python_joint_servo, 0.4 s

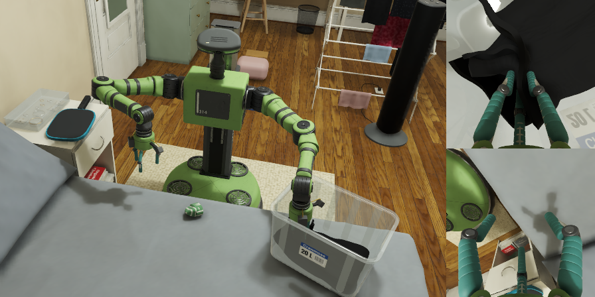R joints 104 58 -99 122 -86 86 -28, 422 -220 154, 9 0 -100, 100 2 9, 90. L joints 93 44 -106 50 93 -78 -16, 595 439 83, 5 12 -99, 36 92 14, 26. Torso joints 376. Camera 1692 281 1222, -80 -11 -58, -18 98 6
right.servo_j([1.823, 1.014, -1.734, 2.122, -1.509, 1.504, -0.488])
right.gripper.move(0.090)
left.servo_j([1.625, 0.771, -1.852, 0.867, 1.629, -1.370, -0.277])
left.gripper.move(0.026)
torso.move(0.376)

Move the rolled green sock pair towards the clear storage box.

left.servo_j([1.612, 0.771, -1.845, 0.850, 1.643, -1.368, -0.295])
left.gripper.move(0.016)
